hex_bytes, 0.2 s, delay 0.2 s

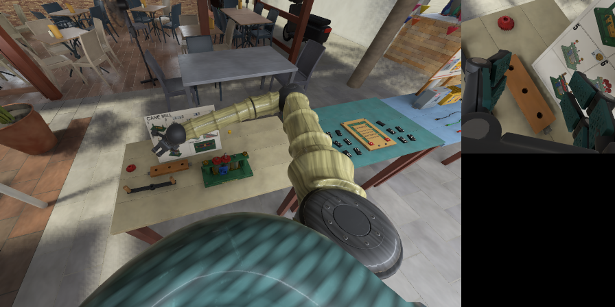R -356 622 548, -59 73 34, 49 -1 87, 74. Base. Head -33 51. Camera 846, 0 78 63, 100 0 0

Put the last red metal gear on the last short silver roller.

8B36F7A11800800800565800800800800800
